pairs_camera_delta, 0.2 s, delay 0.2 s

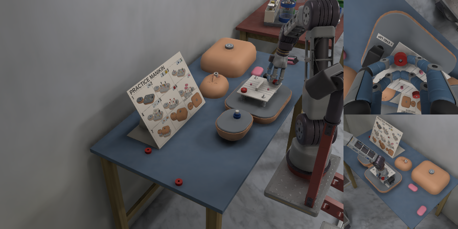R 508 -173 1841, -14 79 59, 2 60 -80, 23, tips 19 -19 146, 18 19 146, -18 4 141, -18 -6 141. Base. Camera 1108, -5 -80 -60

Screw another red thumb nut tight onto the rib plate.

position x=-1 y=+2 z=-2 rotation rx=-0.5 ry=-6.0 rz=-4.3 grip=+2 thumb thumb_x=+0 thumb_y=-1 thumb_z=+0 index index_x=+0 index_y=+2 index_z=+0 middle middle_x=+0 middle_y=+2 middle_z=+0 ring ring_x=+0 ring_y=-1 ring_z=+1 | base forward=+0 left=+0 turn_left=+0.0
